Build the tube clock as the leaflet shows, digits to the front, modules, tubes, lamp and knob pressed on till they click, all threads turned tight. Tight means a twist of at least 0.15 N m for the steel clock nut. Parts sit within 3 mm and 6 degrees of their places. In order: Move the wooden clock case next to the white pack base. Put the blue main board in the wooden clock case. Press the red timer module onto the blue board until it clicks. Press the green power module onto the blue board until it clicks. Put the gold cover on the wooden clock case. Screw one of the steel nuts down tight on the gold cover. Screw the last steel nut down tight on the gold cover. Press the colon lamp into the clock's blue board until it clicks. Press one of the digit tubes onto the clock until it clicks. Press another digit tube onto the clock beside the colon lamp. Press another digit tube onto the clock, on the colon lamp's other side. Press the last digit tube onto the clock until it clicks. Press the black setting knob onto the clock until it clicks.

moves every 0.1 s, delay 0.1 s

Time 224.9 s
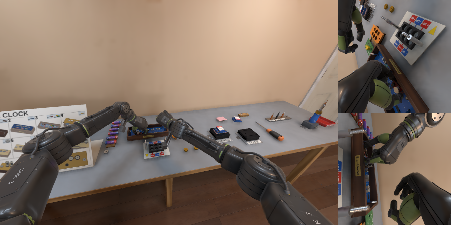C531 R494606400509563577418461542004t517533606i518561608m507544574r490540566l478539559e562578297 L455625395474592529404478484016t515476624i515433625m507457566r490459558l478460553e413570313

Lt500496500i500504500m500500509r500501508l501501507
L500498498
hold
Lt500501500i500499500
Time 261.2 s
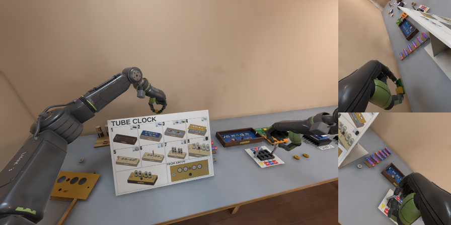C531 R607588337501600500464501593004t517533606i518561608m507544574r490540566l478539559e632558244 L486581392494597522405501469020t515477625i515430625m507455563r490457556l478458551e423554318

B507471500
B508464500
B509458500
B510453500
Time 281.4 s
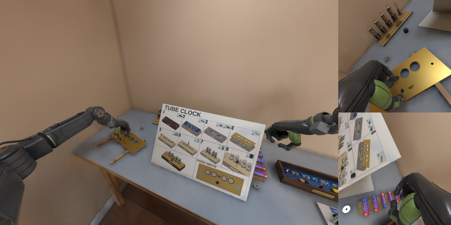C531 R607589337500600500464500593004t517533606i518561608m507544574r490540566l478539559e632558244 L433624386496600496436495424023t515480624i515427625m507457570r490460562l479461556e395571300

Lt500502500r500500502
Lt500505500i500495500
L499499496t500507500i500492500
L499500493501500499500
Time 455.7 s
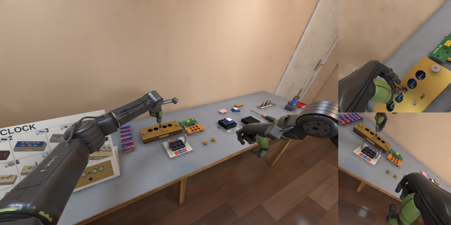C531 R574586330501600500468501595017t517524606i517570608m506544574r490541566l478539560e630557251 L485608404504600500517500401002t515462624i524442626m506448624r490457556l478458551e436566321

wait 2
L499500499
L498500498
L497500498500499500500
L498500498500495500500
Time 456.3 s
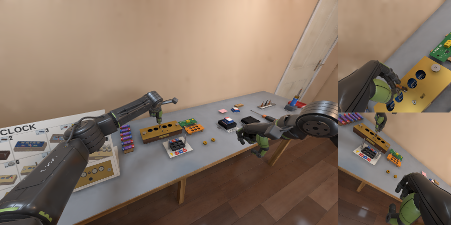C531 R574586330501600500468501595017t517524606i517570608m506544574r490541566l478539560e629557251 L485609404504600500517500401002t515462624i524442626m506448624r490457556l478458551e436566321

L499501499500493500500
L501501501
L501500501500501500500
L502500500500505500500
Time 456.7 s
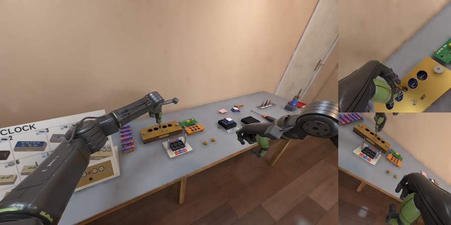C531 R574586330501600500468501595017t517524606i517570608m506544574r490541566l478539560e629557251 L485609404504600501523500403002t515462624i524443625m506448624r490457556l478458551e437566322

R499499499 L501500499500508500500
L500500499501509500500t502490497m500500499
L499500499501508500500
L499500498
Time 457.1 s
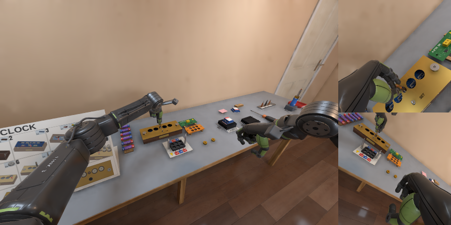C531 R574586330501600500468501595017t517524606i517570608m506544574r490541566l478539560e630557251 L486610404504600500513500401002t515462624i524442625m506449624r490457556l478458551e436567321

L498500497500500500500
L498501498500495500500
L498501500500493500500
hold
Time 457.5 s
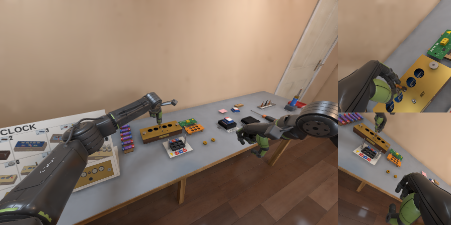C531 R574586330501600500468501595017t517524606i517570608m506544574r490541566l478539560e630557251 L485610404504600501513500401002t515462624i524442625m506448624r490457556l478458551e435567321

hold
L499499499
hold
Lt501494498i499506498
Lt500499500i500501500
Lt500502500i500498500m500498500
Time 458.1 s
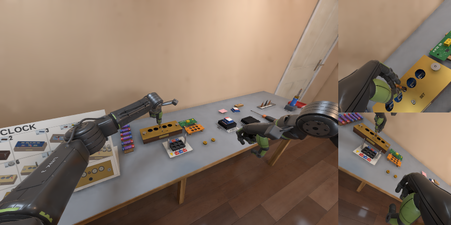C531 R574586330501600500468501595017t517524606i517570608m506544574r490541566l478539560e630557251 L485610404504600501516500401002t515462624i524442625m506448624r490457556l478458551e436567321

Lt500504500i500496500m500496500
Lt500506500i500495500m500492501r500501502l500501501
Li500495499m500491501
Li500499500r500501505l500501504
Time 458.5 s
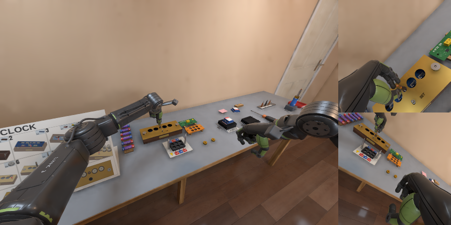C531 R574586330501600500468501595017t517524606i517570608m506544574r490541566l478539560e630557251 L485610404504600501516500401009t514466624i524439626m506444624r490457556l478458551e436567321

Lt501501500m500497501l501503505
L500497499r500501507l501502506
L499494499l501501504
L499489499t500503500i500497500m500497500r500501504l500499503
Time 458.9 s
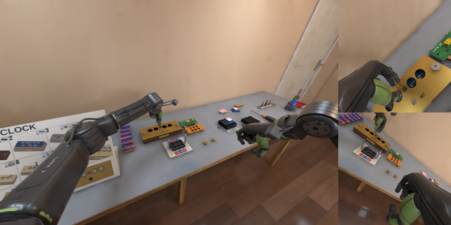C531 R574586330501600500468501595017t517524606i517570608m506544574r490541566l478539560e630557251 L485610404504600501516500401016t515469624i524437626m506438625r490459561l478461556e436567321

L499483499l501500502
L500483499r500500501
L500490499
hold
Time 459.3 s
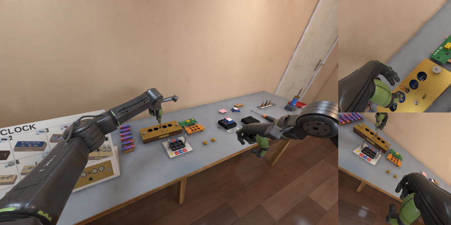C531 R574586330501600500468501595017t517524606i517570608m506544574r490541566l478539560e630557251 L485604404504600501516500401021t515471624i524435626m506435625r490460565l479461559e436564322

hold
L499499499
Lt502499500i500498500m500499500
Lt522492499i501482501m501489503r500500502
Lt544472488i503454494m501466505r499498525l500502509
Lt549453472i502439483m499435493r495463552l494486536
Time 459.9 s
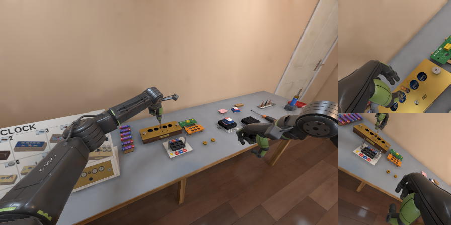C531 R574586330501600500468501595017t517524606i517570608m506544574r490541566l478539560e630557251 L485604404504600501516500401024t520470625i524430626m506433626r490460566l479461560e436564322

Lt529442458i501443473m498427477r491411540l485447542
Lt501448458i500470481m497450477r494403511l478421519
Lt487466473i500487489r497433485l484433496
Lt488484488i501493493m499491491l493466485
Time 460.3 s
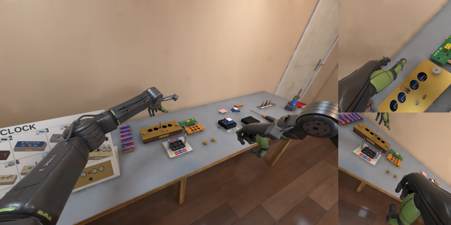C531 R574586330501600500468501595017t517524606i517570608m506544574r490541566l478539560e630557251 L485604404504600501516500401037t568412586i526364604m505356611r483384618l465417605e436564322

Lm500494494r500490491l501488491
L499501500502499500500t497499501i500496496r500493493l501493493
L500507502507498502500t501501501
L501514504512498504500
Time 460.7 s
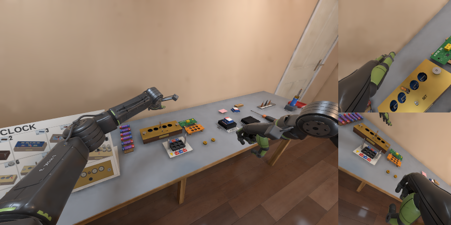C531 R574586330501600500468501595017t517524606i517570608m506544574r490541566l478539560e630557251 L485604404504600502517501401030t557396574i527357598m504347602r483357599l460379588e436564322

L502519505515498505500t501500500
L502521506516497505500t498499499
L502520506517497505500
L503517505515497504500t499500500e505512498
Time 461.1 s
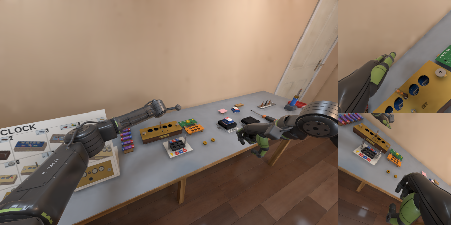C531 R574586330501600500468501595017t517524606i517570608m506544574r490541566l478539560e630557251 L485612408496597522520523405031t557397575i527356597m504346602r483355597l460377585e435570321

L502515503511498503500t499500500
L501514502507499502500t498499500
L499518500t500499500
L499516500
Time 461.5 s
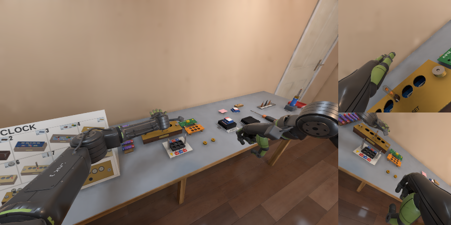C531 R574586330501600500468501595017t517524606i517570608m506544574r490541566l478539560e629557251 L487619410490592539521540411030t556396574i527357597m504346602r483355597l460377585e437576320

hold
L500501499
L499499499
hold
hold
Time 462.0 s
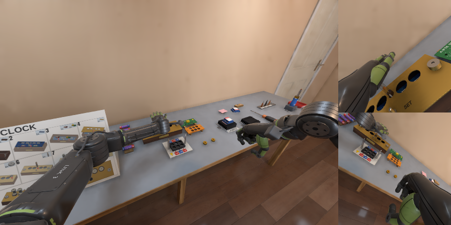C531 R574586330501600500468501595017t517524606i517570608m506544574r490541566l478539560e630557251 L487624410490592539521540411030t556396574i527357597m504346602r483355597l460377585e438578320

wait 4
L498501499
L498504499
L499505499
L500505499
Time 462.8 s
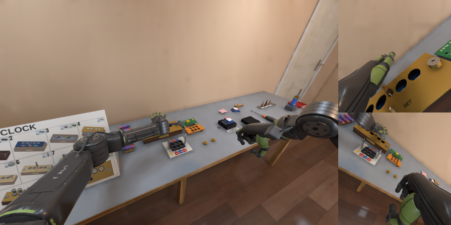C531 R574586330501600500468501595017t517524606i517570608m506544574r490541566l478539560e630557251 L486625410490592539521540411030t556396574i527357597m504346602r483355597l460377585e438579320

L500504500
L499504500
L499504499
L499505499
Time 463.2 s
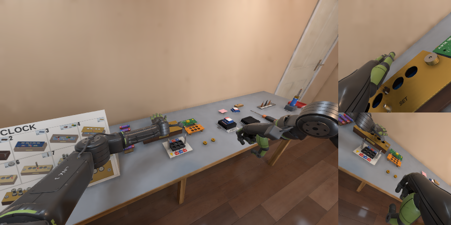C531 R574586330501600500468501595017t517524606i517570608m506544574r490541566l478539560e629557251 L486628411490592539521540411030t556396574i527357597m504346602r483355597l460377585e439580319

L499505499
L499507499500500501500
L499509499
L499510499
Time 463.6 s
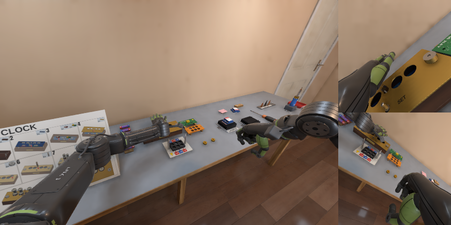C531 R574586330501600500468500595017t517524606i517570608m506544574r490541566l478539560e629557252 L486629411490591539520541411030t556396574i527357597m504346602r483355597l460377585e439581320

L499512498
L499513498500500500500
hold
hold
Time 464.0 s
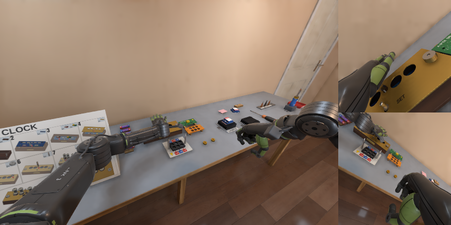C531 R574586330501600500468500595017t517524606i517570608m506544574r490541566l478539560e629557252 L486629412490591540521541411030t556396574i527357597m504346602r483355597l460377585e440581320

hold
L499513499
L499515499
L499516498501500501500
L499518498
L499519498
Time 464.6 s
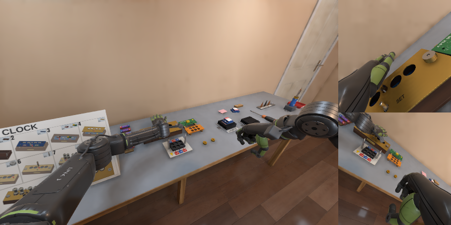C531 R574586331501600500468500595017t517524606i517570608m506544574r490541566l478539560e629557252 L487629412491591540521541411030t556396574i527357597m504346602r483355597l460377585e440581320

hold
L499519498500500502500
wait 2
L499519498
L499520498
L499522498
L499523498
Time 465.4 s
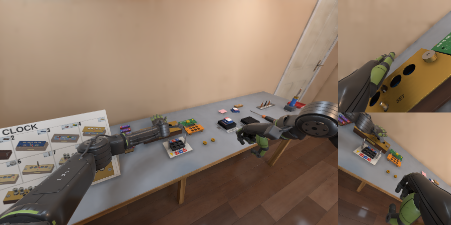C531 R574586331501600500468500595017t517524606i517570608m506544574r490541566l478539560e629557253 L487629412490591539520541411030t556396574i527357597m504346602r483355597l460377585e440582320

L499524498
Le504507498
hold
hold
